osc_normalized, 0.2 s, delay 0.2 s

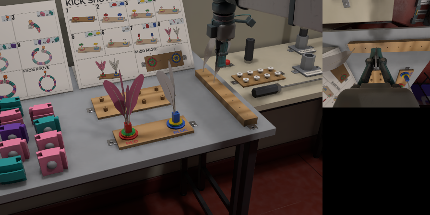R 855 92 91, 0 0 -100, -100 0 0, 0. Base. Camera -84 603 585, 81 -26 -53, -33 -94 -3

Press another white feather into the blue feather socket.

[-0.003, 0.003, 0.075, 0.000, 0.000, 0.000, 1.00, 0.000, 0.000, 0.000]
